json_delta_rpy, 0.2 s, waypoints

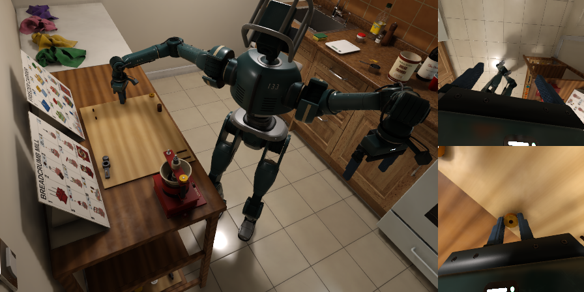R 175 -687 25, 0 0 -100, 90 43 -1, 28. L 438 432 433, 0 1 -100, 72 -69 0, 110. Base. Camera 1095 266 989, -66 -27 -71, -47 88 10

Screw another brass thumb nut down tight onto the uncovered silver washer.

{"right": {"position": {"x": 8.8, "y": 4.7, "z": 20.0}, "rotation": {"roll": 0.4, "pitch": 0.2, "yaw": 0.0}, "grip": 0.00}, "left": {"position": {"x": -0.6, "y": -0.1, "z": 0.7}, "rotation": {"roll": -0.5, "pitch": 0.0, "yaw": -0.1}}}
